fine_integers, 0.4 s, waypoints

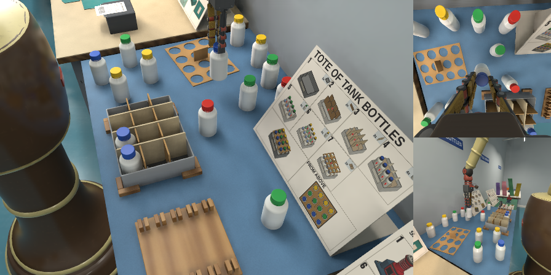R 645 -51 211, 1 0 -100, -2 -100 0, 31. Base. Camera 322 -855 777, 22 63 -75, 94 -34 0
64518,-5135,21122,31390,-252,212,3136,0,0,0

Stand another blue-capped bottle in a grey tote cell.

48899,-10037,23662,31385,-268,32,2415,18,15,1
